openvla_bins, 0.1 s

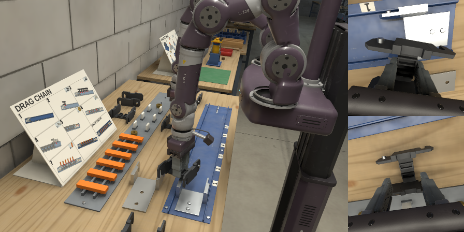R 10 -14 1347, -6 90 44, -25 41 -87, 56. L 21 178 961, -3 92 38, -52 31 -79, 35. Base. Camera 656, 7 -90 -44

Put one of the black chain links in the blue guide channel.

128 129 128 128 128 128 152 139 125 136 128 116 122 69 128 128 128
